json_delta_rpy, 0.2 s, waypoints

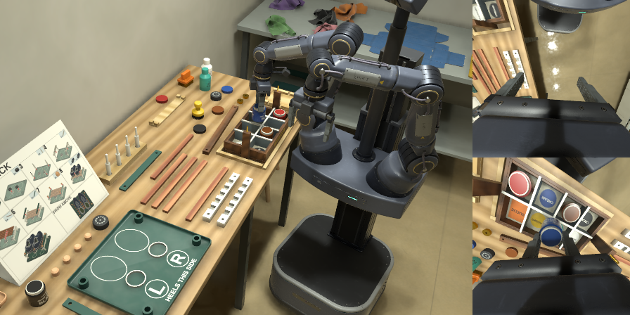R 123 -400 149, 0 -1 -100, 72 70 0, 43. L 370 -72 321, 0 0 -100, 0 100 0, 110. Base. Camera 1496 424 1175, -65 -43 -63, -59 81 5

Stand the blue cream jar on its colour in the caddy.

{"right": {"position": {"x": -38.0, "y": 34.9, "z": -5.2}, "rotation": {"roll": 0.3, "pitch": 0.5, "yaw": -2.4}, "grip": 0.31}, "left": {"position": {"x": 0.4, "y": -0.2, "z": -0.1}, "rotation": {"roll": -0.1, "pitch": -0.1, "yaw": 0.0}}, "base": {"forward": -0.1, "left": -0.3, "turn_left": 0.0}}
